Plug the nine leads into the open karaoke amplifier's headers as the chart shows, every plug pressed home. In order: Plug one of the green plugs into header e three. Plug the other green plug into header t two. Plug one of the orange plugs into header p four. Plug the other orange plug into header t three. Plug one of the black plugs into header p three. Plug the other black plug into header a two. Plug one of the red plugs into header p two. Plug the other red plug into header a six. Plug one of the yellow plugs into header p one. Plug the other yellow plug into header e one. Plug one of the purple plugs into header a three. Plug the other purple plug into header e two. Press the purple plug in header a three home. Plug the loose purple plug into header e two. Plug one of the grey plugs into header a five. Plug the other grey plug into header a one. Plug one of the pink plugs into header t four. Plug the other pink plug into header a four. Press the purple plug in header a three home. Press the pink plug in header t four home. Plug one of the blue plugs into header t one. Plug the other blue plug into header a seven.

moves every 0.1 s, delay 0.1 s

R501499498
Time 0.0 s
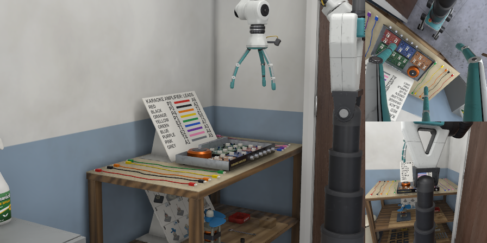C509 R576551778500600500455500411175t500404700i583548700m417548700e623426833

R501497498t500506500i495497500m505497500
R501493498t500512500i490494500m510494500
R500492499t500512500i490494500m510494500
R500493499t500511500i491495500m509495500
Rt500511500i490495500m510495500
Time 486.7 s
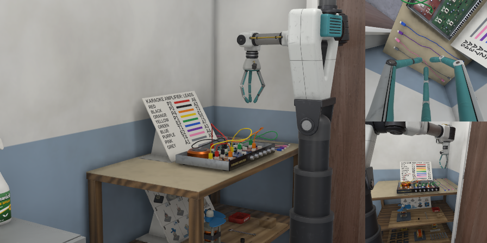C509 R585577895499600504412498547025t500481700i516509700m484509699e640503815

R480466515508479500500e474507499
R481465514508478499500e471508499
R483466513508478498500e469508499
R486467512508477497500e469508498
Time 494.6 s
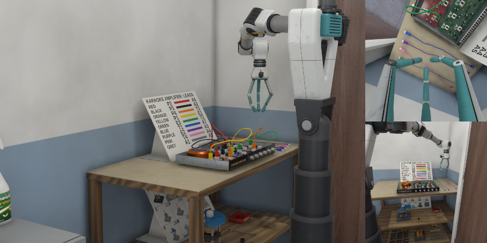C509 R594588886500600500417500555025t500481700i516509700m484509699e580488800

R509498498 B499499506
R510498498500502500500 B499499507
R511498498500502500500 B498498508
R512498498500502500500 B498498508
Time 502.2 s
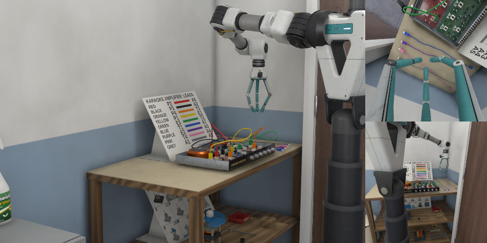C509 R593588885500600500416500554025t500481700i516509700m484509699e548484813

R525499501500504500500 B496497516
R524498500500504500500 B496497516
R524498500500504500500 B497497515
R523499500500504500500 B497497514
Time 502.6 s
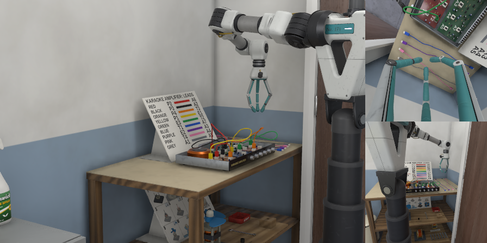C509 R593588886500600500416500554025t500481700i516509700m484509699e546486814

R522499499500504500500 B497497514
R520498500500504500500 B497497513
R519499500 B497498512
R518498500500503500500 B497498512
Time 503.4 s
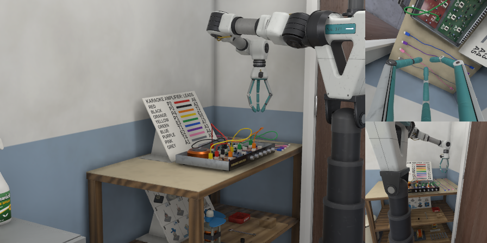C509 R594588885500600500416500554025t500481700i516509700m484509699e544490815

R513499499500502500500 B498498508
R512499500500502500500 B499498507
R511498499500502500500 B499499506
R509498499 B499499506
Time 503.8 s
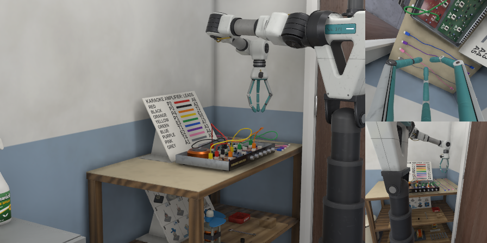C509 R594588886500600500416500555025t500481700i516509700m484509699e543491815

R508498499500501500500 B498499505
R507498499500501500500 B499499504
R505499499 B499500503
R504499499500501500500 B500500502
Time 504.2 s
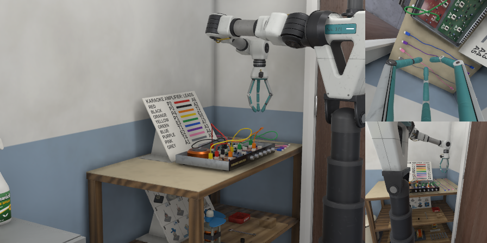C509 R594588886500600500416500554025t500481700i516509700m484509699e543492815

B499500502
R503499499
R502499499
hold
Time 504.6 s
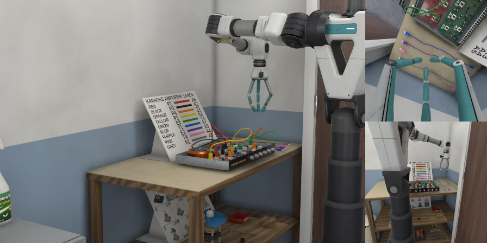C509 R594588886500600500416500555025t500481700i516509700m484509699e543492815

hold
R509503494500499499500
R519509488499499498500
R532516481498498497500
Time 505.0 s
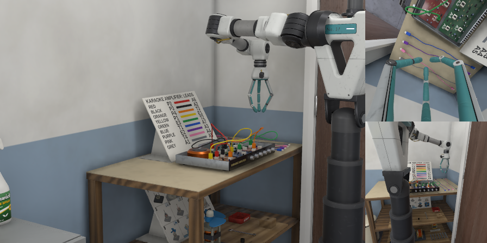C509 R596589885500600500416500554025t500481700i516509700m484509699e543492816

R541521477498498496500
R546529474498497496500
R548537472498497495500
R544546474497497495500
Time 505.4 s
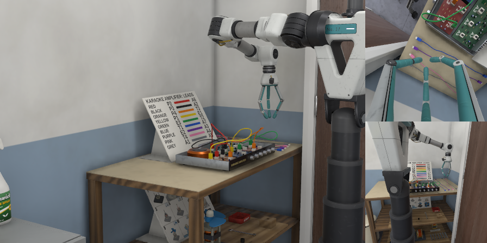C509 R608597878504600497415505552025t500481700i516509700m484509699e545495818

R538551477497497495500
R527552483
R516548489
R508539494
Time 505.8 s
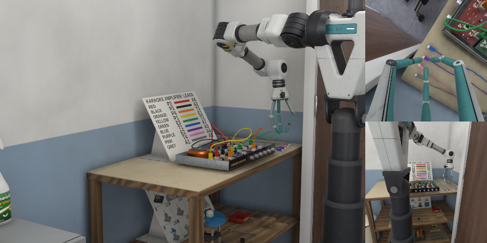C509 R620613871509599495414510549025t500481700i516509700m484509699e551500823

R503529496
R501516497
R500507498
hold
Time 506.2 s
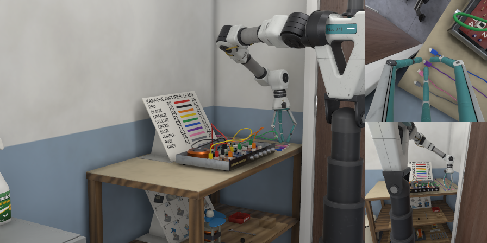C509 R622623870509599494414511549025t500481700i516509700m484509699e555504825

hold
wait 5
R498499498
R497499497
hold
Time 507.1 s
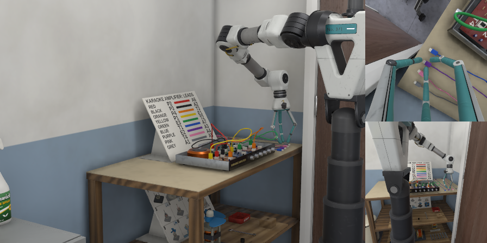C509 R621623870509599495414511549025t500481700i516509700m484509699e555504826

hold
hold
hold
R498503503500499499500t500501500m501500500
R497507507500499497500
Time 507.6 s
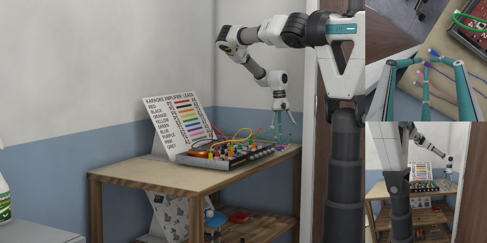C509 R621623870509599495414511549025t500481700i516509700m484509699e555504825

R495511510499499496500
R495512511
R496513508
R498512503500500499500
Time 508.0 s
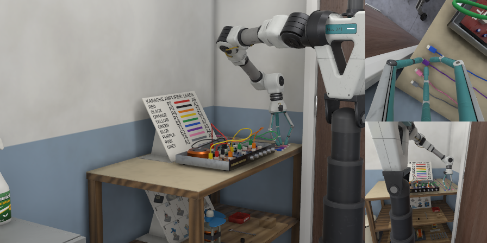C509 R620627873513599494414514548024t500482700i516509700m484509699e556505826

R500510500
R500507499
hold
hold
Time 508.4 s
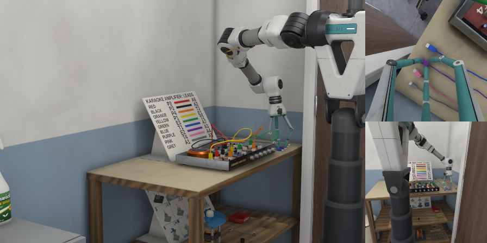C509 R620630874514599493414515548024t500482700i516509700m484509699e557507827

hold
hold
Ri495497500m504497500
hold
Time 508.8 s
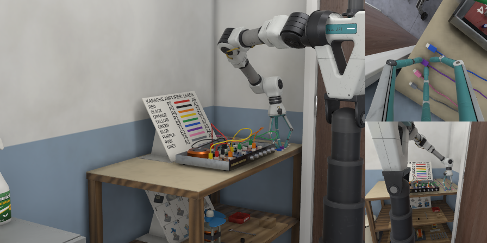C509 R620630874514599494414515548024t500482699i516509700m484509699e557507827

Ri495497500m500499500
Rt500505499i497498498m504497498
Rm505497498
Rm505498498
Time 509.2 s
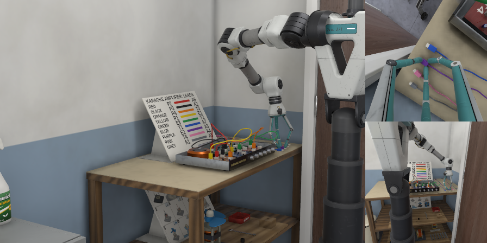C509 R620630874514599494414515548018t500482699i510506699m486508699e557507827

hold
R499501498
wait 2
R499498498t500506498i494497498m508496497
R499495498
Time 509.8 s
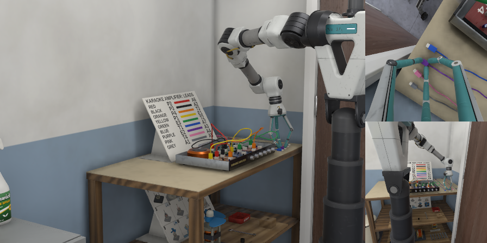C509 R620630874514599494414515548018t500483699i511506698m486508699e557507827

R499491499
R500487499t500504499i494498498m508495498
R500484499t500505499i492497497m509495497
R501484498t500506498i491497496m510494496
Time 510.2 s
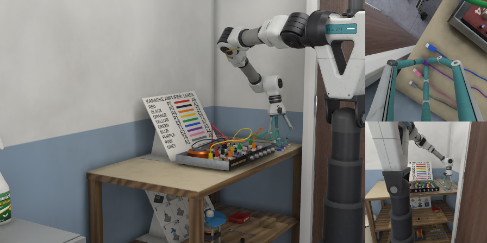C509 R619629874513599494414515548014t500486698i511504698m488507699e556506826

R501488498i491497497
Rm511495496
R500496498
hold
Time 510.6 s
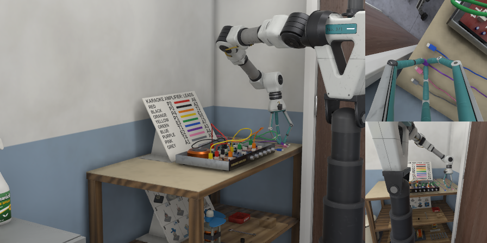C509 R619625874514599494414515548013t500487698i510504698m488507699e555505826

Ri492496497
hold
R502494496
R506487490501502500500
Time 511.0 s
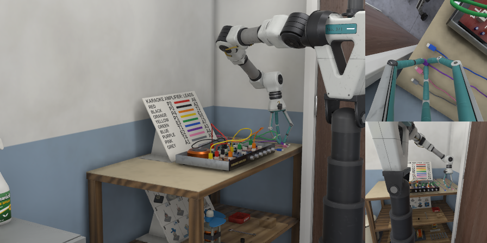C509 R619625874513599494414515548013t500487698i510504698m488507698e555505825

R513482479501505499500
R522481465501509499500
R529482454502516499500
R533483447503523499500
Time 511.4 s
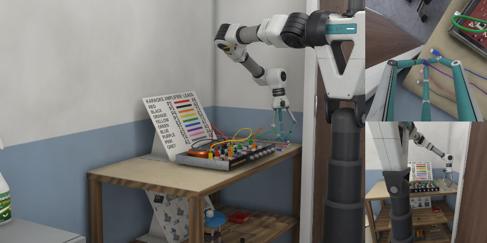C509 R624620867514599494417515554013t500487698i510504698m488507698e553502824

R531482447504530498500
R526483452504535498500
R518484462505537498500t500505499i491498497
R510486473505539498500
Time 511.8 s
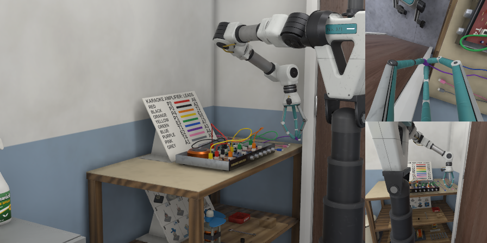C509 R633615851514599494439513578013t500487698i510504698m488507698e551501823

R502487485505539499500
R496488494505539499500
R491489501505539500500
R488490506505539500500
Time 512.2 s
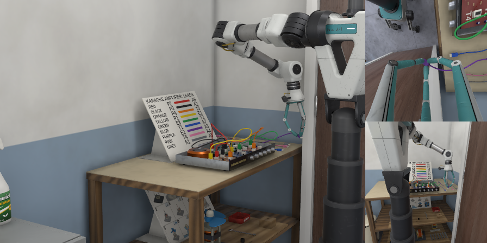C509 R634611846513599494479508597013t500487698i510504698m488507699e550499822

R485491509506539500500
R483491512506539500500
R481492514506539500500
R479492516505539501500
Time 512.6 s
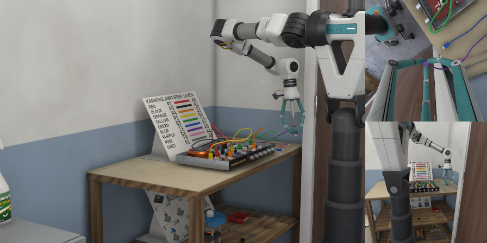C509 R629608850511599496522502597013t500487698i510504698m488507699e548497820

R478493516505539502500
R475493517506539503500
R473493517506540503500
R471493517506540504500
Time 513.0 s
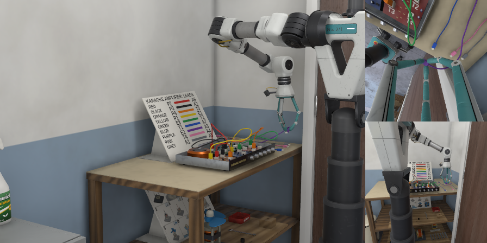C509 R621606856507600497562498579013t500487698i510504698m488507699e546495819

R469494517505539505500
R467495518505539507500
R464495517504538508500
R461496518504538509500
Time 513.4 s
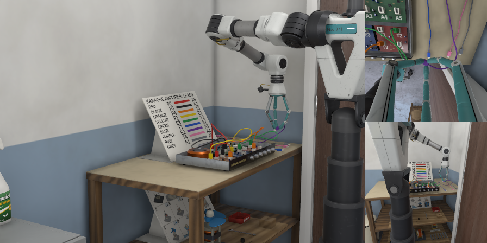C509 R611605862501600501590498544013t500487698i510504698m488507699e543493816

R458496517504538511500
R456497516504538512500
R453498514503537513500
R449499512502536514500
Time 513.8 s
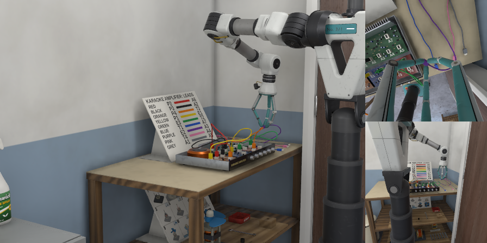C509 R596604869491599507600508503013t500487698i510504698m488507699e541491814

R445500507501535515500
R440501501501533516500
R437504493501529516500t500505498i491499498m512495496
R435508484501525516500
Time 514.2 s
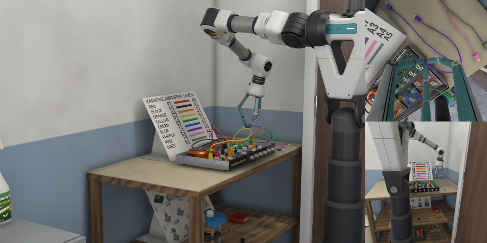C509 R577604872479597514591524466013t500487698i510504698m488507699e538487810

R442513478500518513500
R454519475500511508500
R470522478500505504500i490497497
R483523486
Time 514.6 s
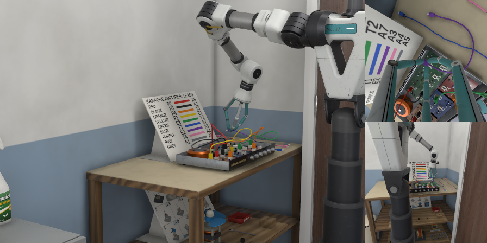C509 R558609867470593520578536449013t500488698i511505698m488508699e534481804

R494518493
R499511497
hold
R501500498500500500500
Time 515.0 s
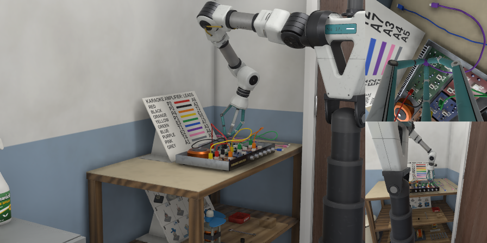C509 R555615864470593520578537449013t500488698i510505698m488508699e535482805

hold
R501499499
hold
hold
